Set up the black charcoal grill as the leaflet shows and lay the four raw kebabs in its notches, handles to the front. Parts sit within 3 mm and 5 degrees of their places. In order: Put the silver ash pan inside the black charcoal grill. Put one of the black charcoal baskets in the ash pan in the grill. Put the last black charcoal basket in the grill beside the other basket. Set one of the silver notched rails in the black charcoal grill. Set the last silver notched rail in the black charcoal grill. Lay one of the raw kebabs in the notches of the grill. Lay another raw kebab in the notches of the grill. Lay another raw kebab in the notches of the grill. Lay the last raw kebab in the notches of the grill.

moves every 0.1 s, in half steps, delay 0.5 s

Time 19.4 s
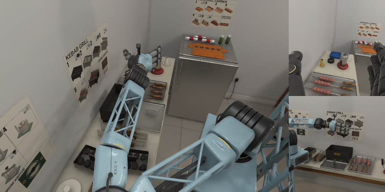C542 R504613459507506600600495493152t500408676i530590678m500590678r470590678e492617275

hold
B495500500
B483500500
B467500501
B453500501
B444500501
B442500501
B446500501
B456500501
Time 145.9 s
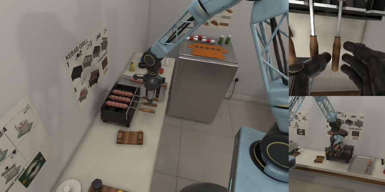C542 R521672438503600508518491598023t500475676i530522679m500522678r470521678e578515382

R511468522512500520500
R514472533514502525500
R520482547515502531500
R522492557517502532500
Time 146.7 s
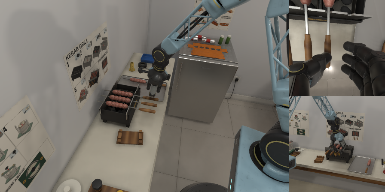C542 R523664445485597520522484596023t500476676i530522678m500522678r470522678e589509378

R521516563509502518500
R522522573508502515500
R525528586
R526534595499502502500
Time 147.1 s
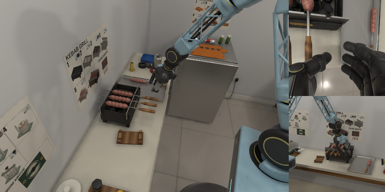C542 R527665456469590529525478594023t500476676i530522678m500522678r470522678e598509385

R525536597495502493500
R522536591491502484500
R519534580488500476500
R516534572485502469500
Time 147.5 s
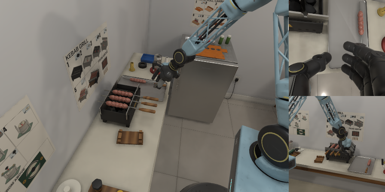C542 R531669471461586534529476593023t500476676i530522678m500522678r470522678e607515399

R514534564484502467500
R510534558484502467500
R509536552484500467500
R506534544486502467500
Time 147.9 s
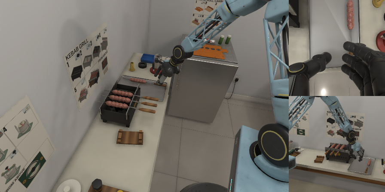C542 R536676489469591528527480594023t500476676i530522678m500522678r470522678e605524411

R505534534486502470500
R502528522491500475500
R502520513493500483500
R499512506497500489500
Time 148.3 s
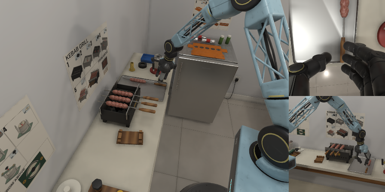C542 R539683500490598517524486596023t500476676i530522678m500522678r470522678e593535418

R499504502
hold
hold
R500506500
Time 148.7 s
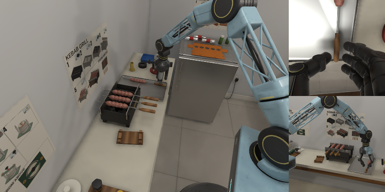C542 R540689505506599508522490597023t500476676i530522678m500522678r470522678e583546423

R502516501
R502528501
R502534501500498500500
R502536501
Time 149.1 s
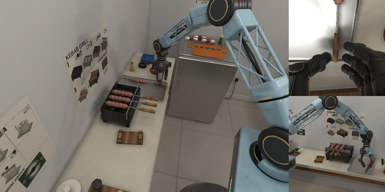C542 R540690506509599508522490597023t500476676i530522678m500522678r470522678e581547423

R502534501
R500524500
R498514499
hold
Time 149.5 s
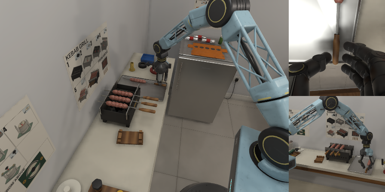C542 R541695506509599508521491597023t500476676i530522678m500522678r470522678e580549425

Rt500501500i500499500m500499500r500499500
Rt500504500i500496500m500495500r500496500
hold
Ri500496500m500495500r500496500
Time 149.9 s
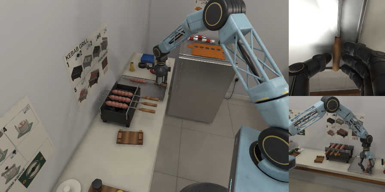C542 R541700506509599508521491597023t500476675i530522678m500522678r470522678e579552426

R502504501t500503500i500496500m500495500r500496500
Rt500498500i500496500m500501500r500496500
Ri500501500r500496500
Rt500499500i500499500m500499499r500501500
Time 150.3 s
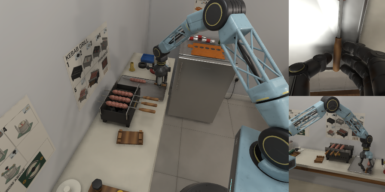C542 R541700506508599508521491597017t500479675i530520678m500519678r470520678e579552427

R501504498501500498500t500508498i500496499m500494499r500497499
Rt500517494i500491497m500489497r500493497
Rt500523490i500488495m500487495r500488495
Ri500488495
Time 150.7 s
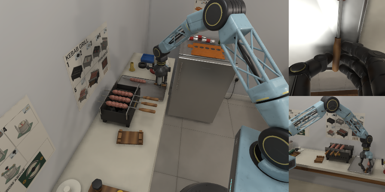C542 R541700506508599508521491597016t500478675i530517678m500518678r470516678e579552427

R500498500t500521491m500487495r500489496
R499492497
R498476487
R492458473
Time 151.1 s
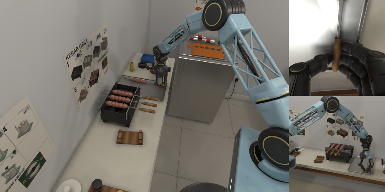C542 R541700506509599508521490597012t500481675i530517678m500516678r470515677e579552426

R486438454501498503500
R481428438
R479424425
R476426417e512430439
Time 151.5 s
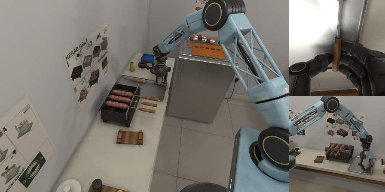C542 R541698505509599508521490597011t500481675i530516678m500516678r470515677e579551425

R473430413499498502500e515434438
R477432415500498504500
R474434412
R471436410
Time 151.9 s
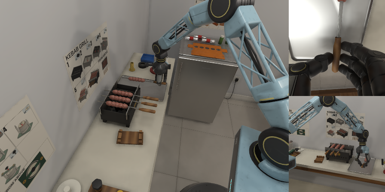C542 R537685494508599509520490597011t500481675i530516678m500516678r470515677e579539415

R472444408499498502500
R471452405
R474468409498498504500
R475488419
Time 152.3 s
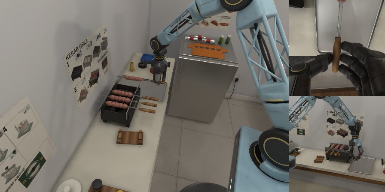C542 R532672477507599509519489598011t500481675i530516678m500516678r470515677e582525402

R483508439
R488516462
R496514482499500502500
R498506495
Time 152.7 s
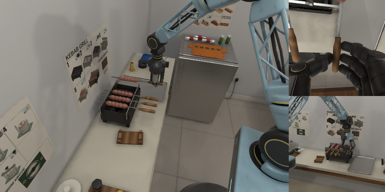C542 R526662458506599510518489598011t500481675i530516678m500516678r470515677e583516388

hold
Rr500491497
R500500500
R500500500501500503500
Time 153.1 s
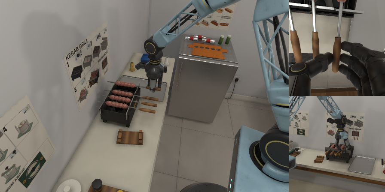C542 R524664449505599509518490598011t500481675i530516678m500516678r470515677e581515385

hold
R500500500
R500502500
R500508500501498503500e506504510
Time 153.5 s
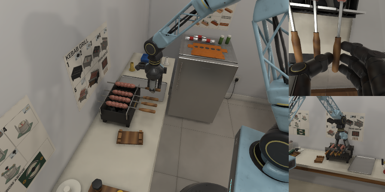C542 R523664449505599509518490598011t500481675i530516678m500516678r470515677e581515385

R500512500
R502518501
R500520500500500504500
R500520500
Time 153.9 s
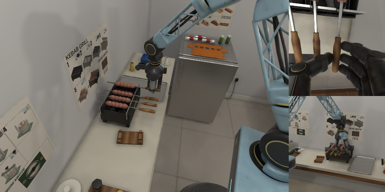C542 R523665449505599509518490598011t500481675i530516678m500516678r470515677e581515385

R500518500
R500514500
R498510499
hold
